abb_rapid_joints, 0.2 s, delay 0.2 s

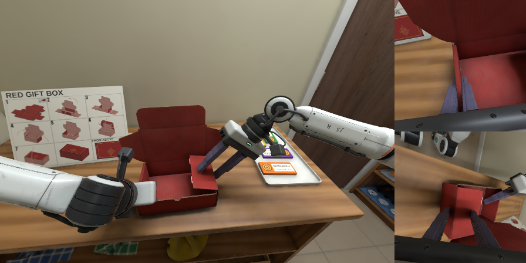R joints 78 52 -73 106 -72 68 -129, 454 -93 89, 2 62 -79, 3 79 62, 54. L joints 112 31 -124 132 -128 69 -69, 451 120 24, 58 -1 -82, -2 -100 0, 9. Torso joints 284. Base. Camera 157 -12 450, 81 -11 -57, -14 -99 0
T_ROB_R: MoveAbsJ [77.6,52.1,-73.3,105.8,-72.5,67.9,-128.8], vmax, fine, tool0;
T_ROB_R: g_MoveTo 54.0;
T_ROB_L: MoveAbsJ [112.1,30.6,-124.2,132.1,-128.1,69.3,-68.8], vmax, fine, tool0;
T_ROB_L: g_MoveTo 8.9;
Set_torso [283.9];
Set_base [0.0,0.0,0.0];

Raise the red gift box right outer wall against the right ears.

T_ROB_R: MoveAbsJ [78.1,52.0,-73.9,106.8,-74.0,67.8,-127.1], vmax, fine, tool0;
T_ROB_R: g_MoveTo 53.8;
T_ROB_L: MoveAbsJ [111.8,30.7,-124.4,132.0,-128.4,68.9,-68.7], vmax, fine, tool0;
T_ROB_L: g_MoveTo 0.0;
Set_base [-0.1,0.0,0.0];
